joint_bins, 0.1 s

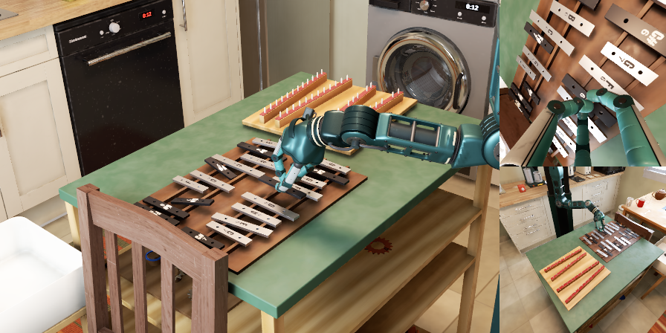R joints -55 -7 109 143 40 40, 378 297 60, 42 26 -87, -76 -42 -49, 11, tips 0 10 142, 14 8 152, -14 8 152. Torso joints 755. Base. Camera -758 879 802, 80 -36 -48, -43 -90 -5

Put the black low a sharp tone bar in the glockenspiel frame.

133 123 134 113 122 140 0 128 128 128 128 128 128 128 128 128 128 128 128 128
